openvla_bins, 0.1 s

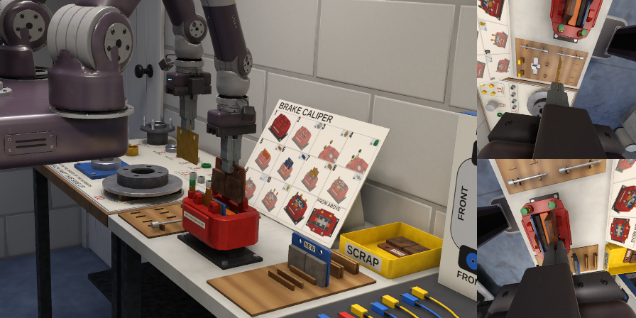R -18 16 1442, -3 97 25, 85 -10 52, 5. L -119 -81 1576, -4 97 25, -84 10 -53, 1. Base. Camera 557, 4 -97 -25

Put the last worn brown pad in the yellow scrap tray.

136 122 125 131 129 124 0 128 128 128 128 128 128 0 128 128 128
